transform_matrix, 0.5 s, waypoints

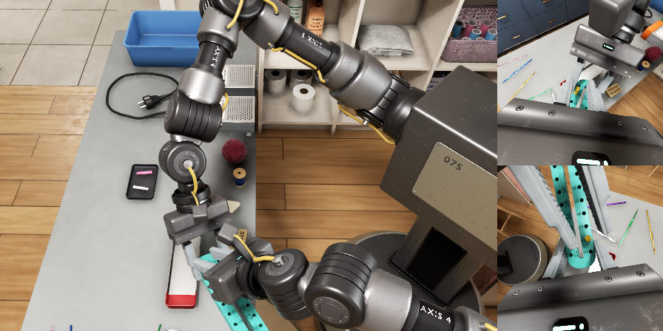R 558 -268 898, 25 59 -77, 96 -24 13, 50. L 569 -257 959, 11 -77 -63, -99 0 -17, 26. Camera 762 38 1675, -43 -44 -79, -72 70 0
right matrix: 0.103 0.962 0.252 0.558 0.775 -0.236 0.586 -0.268 0.624 0.135 -0.770 0.898; gripper: 0.050
left matrix: -0.130 -0.986 0.106 0.569 -0.638 0.001 -0.770 -0.257 0.759 -0.167 -0.630 0.959; gripper: 0.026

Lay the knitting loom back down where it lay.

right matrix: 0.112 0.961 0.253 0.558 0.773 -0.244 0.586 -0.268 0.625 0.130 -0.770 0.898; gripper: 0.040
left matrix: -0.130 -0.986 0.106 0.575 -0.638 0.001 -0.770 -0.259 0.759 -0.167 -0.630 0.929
